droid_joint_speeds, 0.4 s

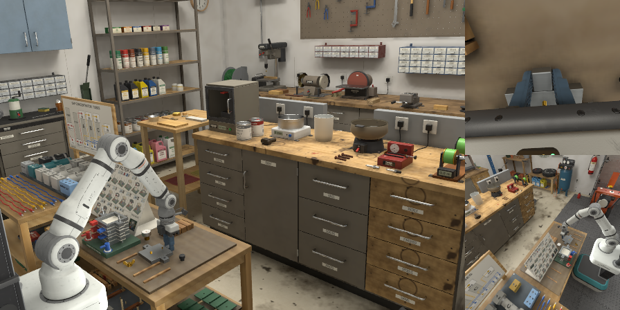R joints -6 38 110 1 33 10, 558 54 24, -3 0 -100, -7 -100 0, 28. Torso joints 418. Base. Camera -426 -1359 954, 68 68 -29, 70 -72 -5

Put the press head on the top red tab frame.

[0.00, -0.03, 0.00, 0.00, 0.03, -0.02, 1.00, 0.000, 0.000, 0.000, 0.000]
